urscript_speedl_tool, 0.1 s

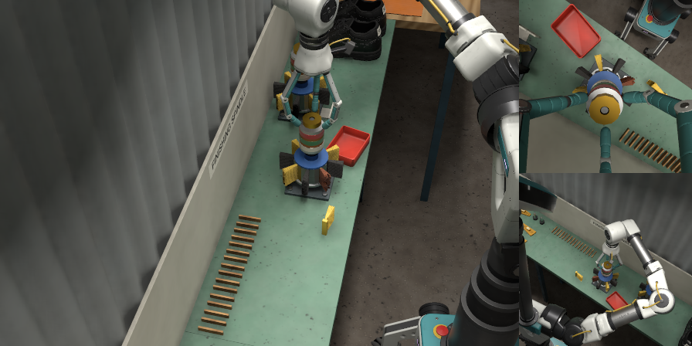R 79 983 1132, 0 100 -1, -20 0 -98, 56, tips 0 -34 199, 30 17 199, -30 17 199. Camera 1195, -3 71 70, 100 4 0

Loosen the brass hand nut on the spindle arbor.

speedl(in_tool([0.001, 0.001, 0.018, 0.00, 0.00, 0.00]), a=5)
rq_move(194)
set_thumb([0.000, 0.050, 0.000])
set_index([-0.050, -0.020, 0.000])
set_middle([0.050, -0.030, 0.000])
